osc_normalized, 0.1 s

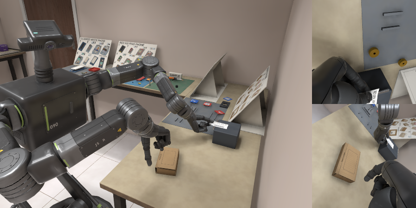R 528 36 154, 20 -2 -98, -5 100 -3, 51, tips 15 2 125, 15 92 125, 6 43 74, -10 40 66, -22 39 59. L 589 471 78, 78 62 -9, 7 6 100, 0, tips 15 -40 125, 17 -51 126, 6 -44 68, -10 -41 61, -22 -40 55. Base. Camera 836 -494 633, -46 78 -43, 86 51 0

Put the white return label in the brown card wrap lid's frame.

[0.000, 0.000, 0.000, 0.000, 0.000, 0.000, -0.06, 0.000, 0.000, 0.000, 0.000, 0.000, 0.000, 0.000, 0.000, 0.000, 0.000, 0.000, 0.000, 0.000, 0.000, 0.000, -0.007, -0.002, 0.012, 0.000, 0.000, 0.000, 1.00, 0.000, 0.000, 0.000, 0.000, 0.000, 0.000, 0.000, 0.000, 0.000, 0.000, 0.000, 0.000, 0.000, 0.000, 0.000, 0.000, 0.000, 0.000]
